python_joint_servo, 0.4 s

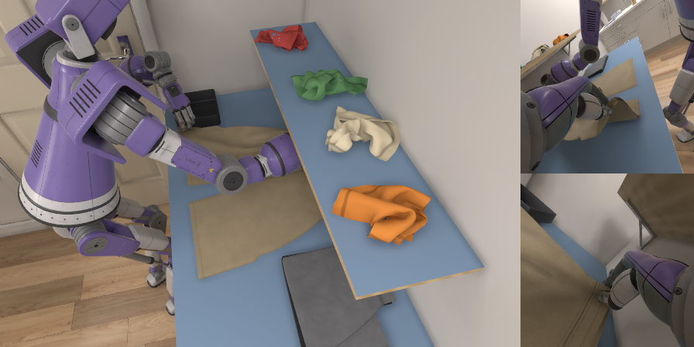R joints 55 22 1 61 77 -67 -81, 625 -233 858, 37 30 -88, 48 76 45, 1, tips 17 30 124, 21 46 124, 4 45 124, -12 47 122. L joints 38 33 -30 134 72 -86 -35, 287 26 920, -2 -15 -99, 10 98 -15, 0, tips 17 -57 121, 21 -72 125, 4 -69 126, -12 -62 121. Torso joints 452. Base. Camera -83 -839 1700, 41 50 -76, 75 -66 -3
right.servo_j([0.964, 0.387, 0.026, 1.072, 1.351, -1.175, -1.407])
right.gripper.move(0.001)
right.move_thumb(0.017, 0.030, 0.124)
right.move_index(0.021, 0.046, 0.124)
right.move_middle(0.004, 0.045, 0.124)
right.move_ring(-0.012, 0.047, 0.122)
left.servo_j([0.657, 0.572, -0.523, 2.346, 1.260, -1.499, -0.610])
left.gripper.move(0.000)
left.move_thumb(0.017, -0.057, 0.121)
left.move_index(0.021, -0.072, 0.125)
left.move_middle(0.004, -0.069, 0.126)
left.move_ring(-0.012, -0.062, 0.121)
torso.move(0.452)
base.move(0.000, 0.000, 0.000)

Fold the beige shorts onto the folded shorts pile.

right.servo_j([0.940, 0.393, 0.066, 1.094, 1.406, -1.188, -1.447])
right.gripper.move(0.000)
right.move_thumb(0.020, 0.068, 0.105)
right.move_index(0.018, 0.025, 0.112)
right.move_middle(0.006, 0.035, 0.118)
left.servo_j([0.701, 0.511, -0.558, 2.353, 1.274, -1.542, -0.598])
left.move_thumb(0.021, -0.085, 0.102)
left.move_index(0.020, -0.050, 0.119)
left.move_middle(0.004, -0.055, 0.120)
left.move_ring(-0.012, -0.065, 0.122)
